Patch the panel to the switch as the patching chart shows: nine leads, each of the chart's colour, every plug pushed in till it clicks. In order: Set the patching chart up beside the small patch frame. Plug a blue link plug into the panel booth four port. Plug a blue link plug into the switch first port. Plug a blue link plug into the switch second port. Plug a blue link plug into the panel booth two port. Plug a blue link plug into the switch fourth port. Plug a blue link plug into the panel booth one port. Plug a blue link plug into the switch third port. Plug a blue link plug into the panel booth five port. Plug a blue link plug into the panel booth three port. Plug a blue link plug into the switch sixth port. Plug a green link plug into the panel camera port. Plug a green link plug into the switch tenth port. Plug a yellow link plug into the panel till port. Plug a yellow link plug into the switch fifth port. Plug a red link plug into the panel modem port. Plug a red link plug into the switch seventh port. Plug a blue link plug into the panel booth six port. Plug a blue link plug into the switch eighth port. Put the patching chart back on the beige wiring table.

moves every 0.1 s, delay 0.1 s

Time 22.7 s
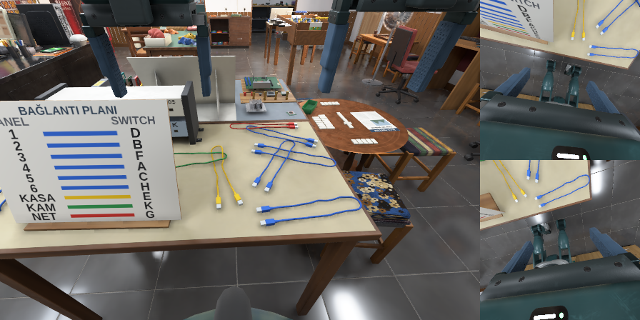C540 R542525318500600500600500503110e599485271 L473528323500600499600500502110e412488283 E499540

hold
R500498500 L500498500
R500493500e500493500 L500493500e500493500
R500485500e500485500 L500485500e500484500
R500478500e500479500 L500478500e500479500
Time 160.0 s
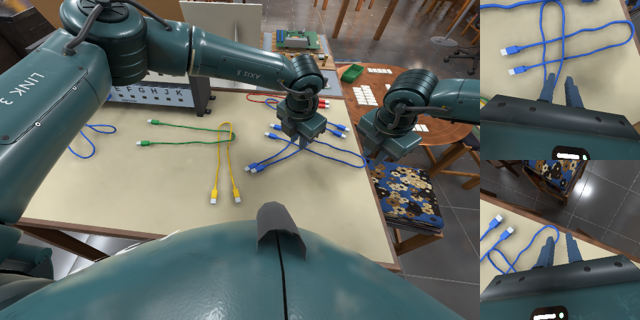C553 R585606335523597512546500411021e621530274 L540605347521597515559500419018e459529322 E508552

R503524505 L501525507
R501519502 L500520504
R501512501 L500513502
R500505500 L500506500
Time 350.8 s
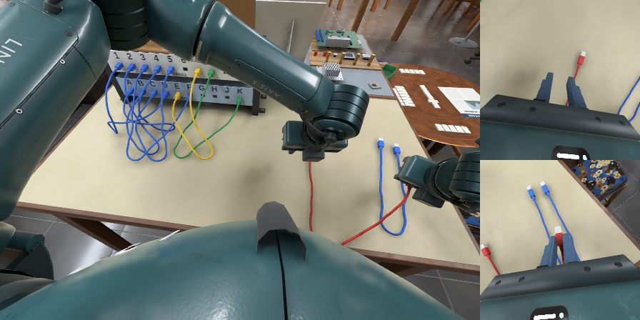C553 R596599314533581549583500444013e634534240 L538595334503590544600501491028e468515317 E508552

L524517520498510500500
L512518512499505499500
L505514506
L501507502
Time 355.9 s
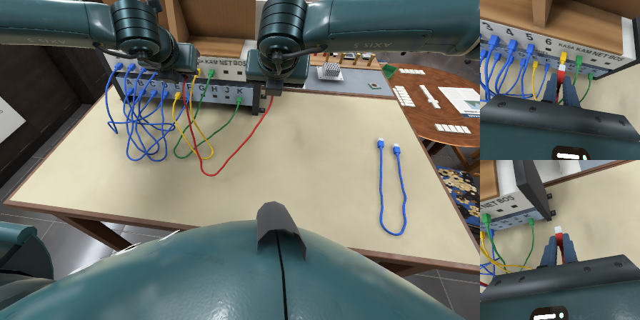C553 R518572361509581558599500484013e584517300 L465571377510572569599499486013e397515304 E508552

R494498503 L485538506
L496538504
L506536504
L513532505
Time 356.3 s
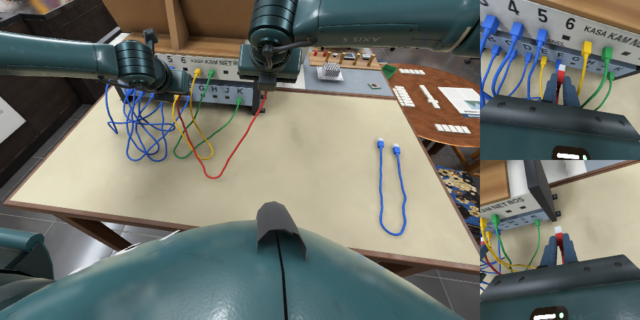C553 R515571363508581558599501485013e580517301 L460587380510572569599499486013e394522304 E508552

L520526506
L522520507e522507517
L517514508
L509509508
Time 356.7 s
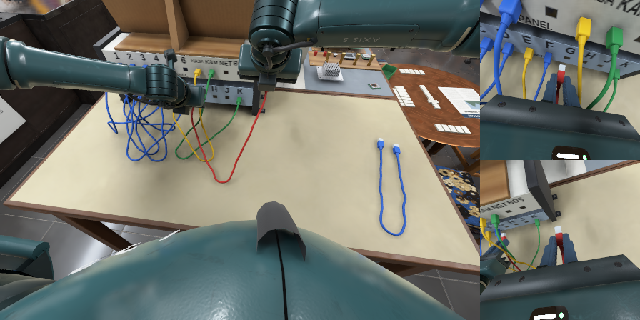C553 R515571363508581558599501485013e581517301 L467596382510571569599499487013e401527311 E508552

L504504505
hold
hold
hold
hold
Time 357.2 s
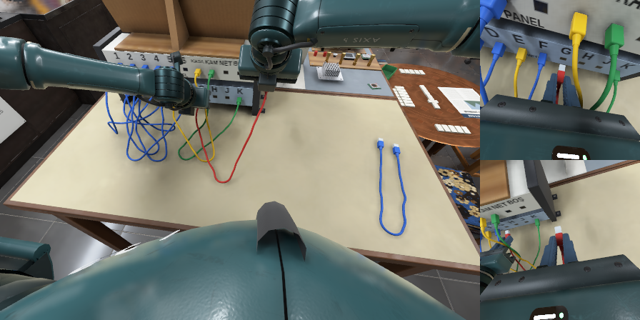C553 R515571363508581558599501485013e580517301 L470598384510571569599499487013e405528313 E508552

L501500505
L502500510501501500500
L502500511
L501499510
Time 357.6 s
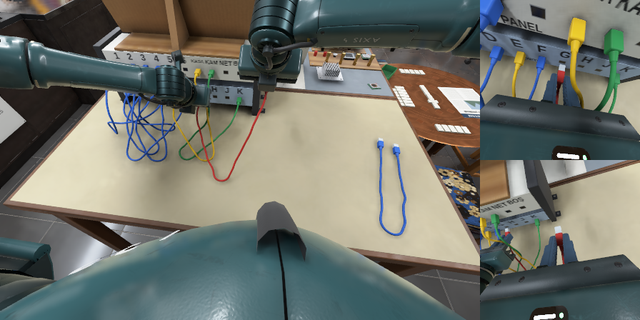C553 R515571363508581558599501485013e580517301 L470599387511571570599499486013e406528314 E508552

L501499509
L502500508
L502499506
hold
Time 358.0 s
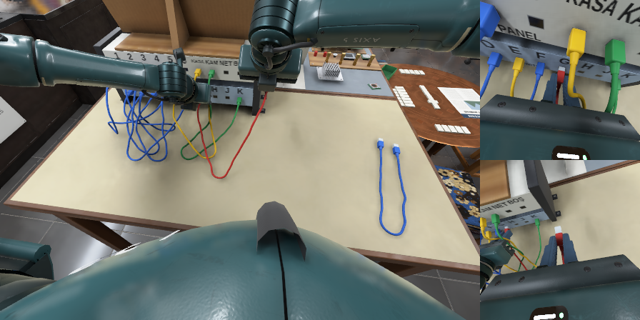C553 R516571363508581558599501485013e581517302 L471598390510571570599499486013e407529315 E508552

hold
L501500505
L501500509
L501500511
L501500512
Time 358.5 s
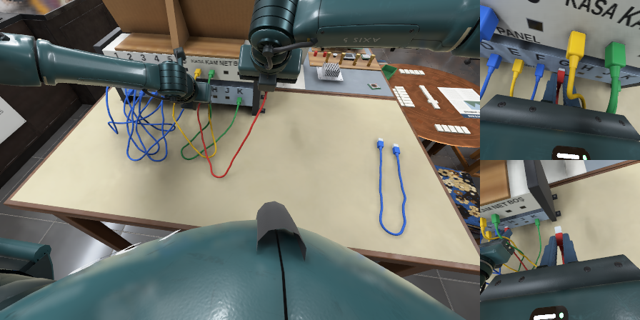C552 R516571363508581558599501485013e581517302 L471599391510571569599499486013e408529315 E508552

hold
L501500509
hold
L500500508
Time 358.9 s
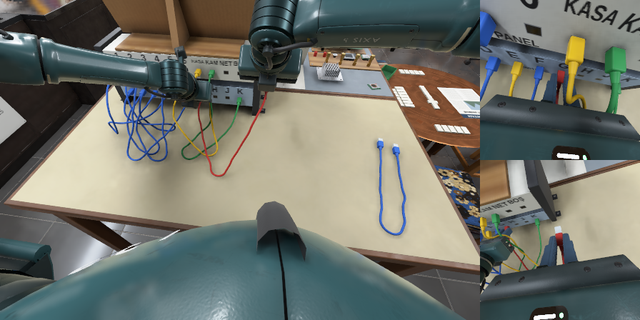C552 R516571363508581558599501485013e581517302 L471599392510572569599499486013e409529316 E508552

L500500505
L500500501
L499500499
L500500498
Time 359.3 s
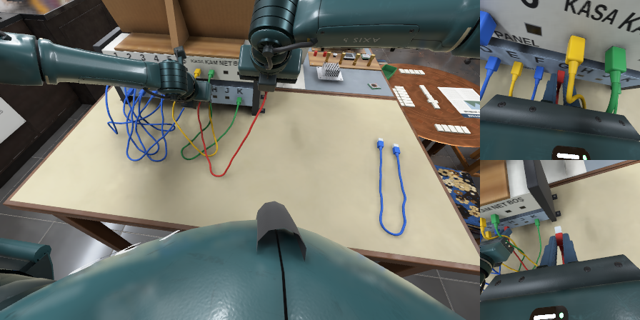C553 R515571363508581558599501485013e581517301 L471598391511571570599499486013e408529315 E508552

L500500499
L500500500
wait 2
L500500500500500500510
L500500500499500500506
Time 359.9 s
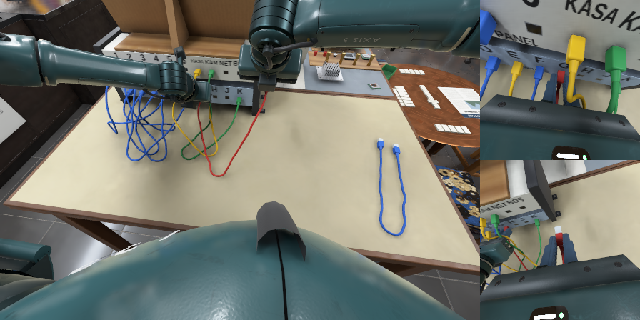C553 R515571363508581558599501485013e580517301 L471599391511571570599499486013e408529315 E508552

hold
hold
L499499499
L497492493
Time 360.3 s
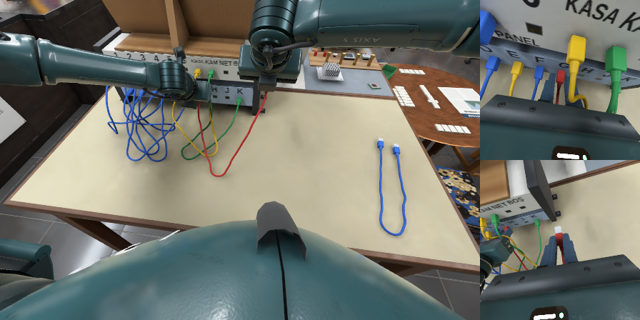C553 R515571363508581558599501485013e581517301 L471599391511571569599499485019e408529315 E508552

L493485487
L483480484
L473477484
R500500500 L472471484500499500500
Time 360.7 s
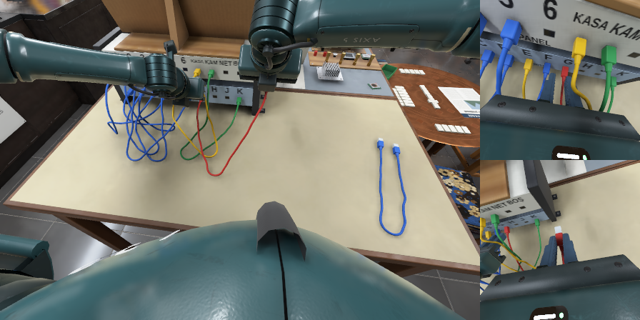C553 R515571363508581558599501485013e580517301 L467593386511571569599499485019e402526311 E508552

R498500501 L479465483500499500503e475484476
R489500505500500499500 L488457483e481481478
R476499510 L493453482498500500505e486480480
R463499515501500499500 L492456477494502501500e487480479
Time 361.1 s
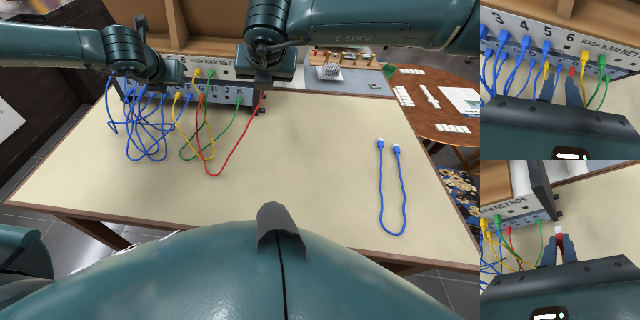C553 R512571364508581558599500485013e578517302 L458576378511571570599499486026e392520302 E508552

R455500519 L488461470489503502504e486484478
R451502522 L482471462483505504500e485489477
R454504524501499501500 L479479456479506505500
R469511525 L478482453477507505500
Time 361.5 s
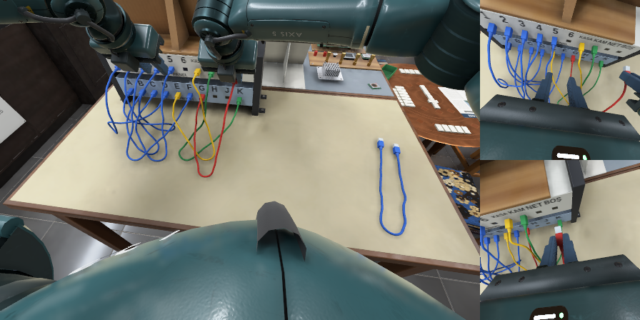C553 R494571372509581558599500485013e559520306 L452561365511583555598500480030e386513292 E508552

R486516525 L478482452476507506500
R497516520 L480484457478507506500
R500510513 L484487465482506505500
R501505506 L489491476487503503500
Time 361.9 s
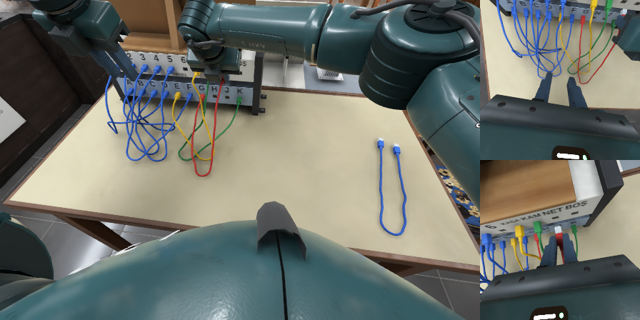C553 R488577381508581558599501486013e546526306 L443554346508596526595500470030e381512285 E508552

L493494486492502502500
L497498493
hold
hold
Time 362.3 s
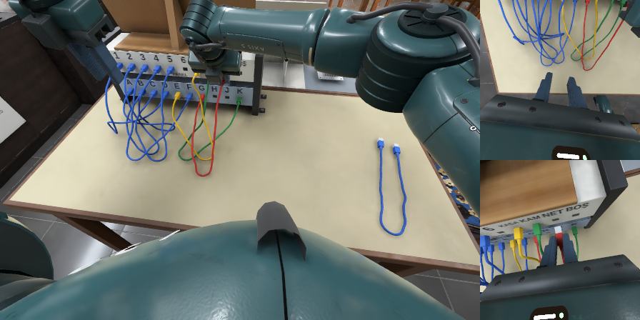C553 R488578382508581559599501486013e545527306 L440552340506598517595499468030e380512284 E508552

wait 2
R500500506
R499500511
R499500512
R501500510
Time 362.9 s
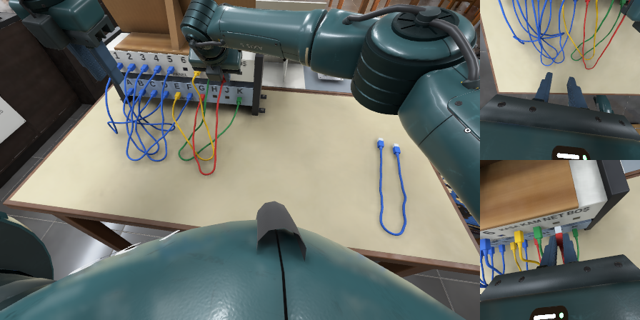C553 R488578384508581558599501486013e543528306 L440552340506598517595500468030e380512284 E508552

R502499509
R501499508
R501500507
hold
